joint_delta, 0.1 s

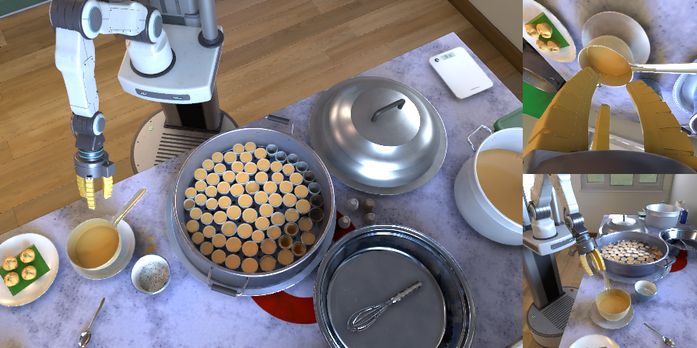R joints 6 38 119 -11 -48, 565 -52 197, 56 -6 -83, -55 73 -42, 46. Torso joints 534. Camera 947 463 1318, -42 -4 -90, -13 99 2

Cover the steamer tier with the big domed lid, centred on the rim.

R447449556479547499
